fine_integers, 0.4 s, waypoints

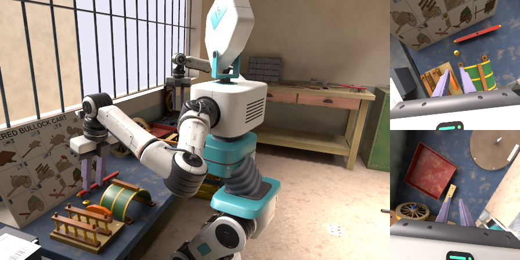R 450 -199 988, 0 0 -100, -87 -49 0, 26. L 224 516 914, 22 -2 -98, -4 -100 1, 32. Base. Camera -435 969 1334, 52 -80 -31, -83 -56 4
45008,-19937,98812,-27049,15884,-8,2611,22371,51638,91381,31082,-607,3430,3211,0,0,0

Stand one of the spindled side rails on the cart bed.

45020,-19927,98790,-27048,15888,-21,2611,16946,57830,90870,31280,3774,3373,3211,4,4,1
